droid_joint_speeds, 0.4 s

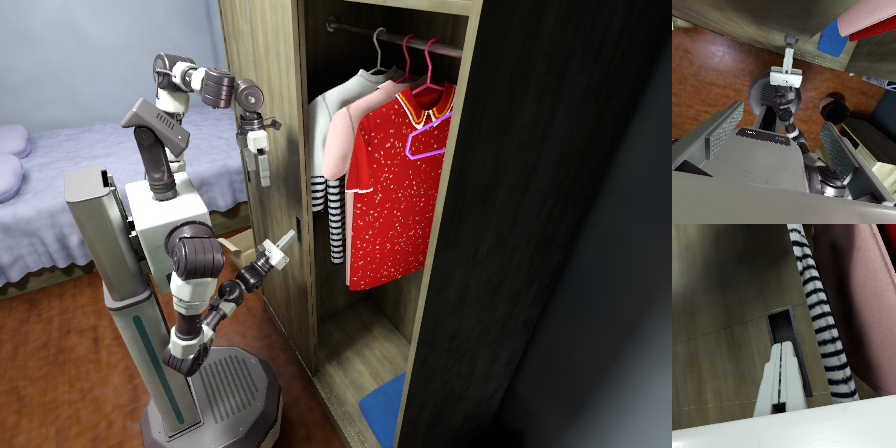R joints -20 -2 -39 125 17 17 -22, 419 -11 906, 86 12 50, 14 -99 0, 0. L joints 164 4 -105 98 -66 72 -170, 308 -21 1158, 0 0 -100, 0 -100 0, 104. Torso joints 568. Camera 1 -992 1661, 42 71 -57, 86 -51 0

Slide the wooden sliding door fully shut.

[0.13, -0.02, 0.08, -0.07, 0.00, -0.06, 0.08, 1.00, 0.00, 0.00, 0.00, 0.00, 0.00, 0.00, 0.00, 0.00, 0.000]
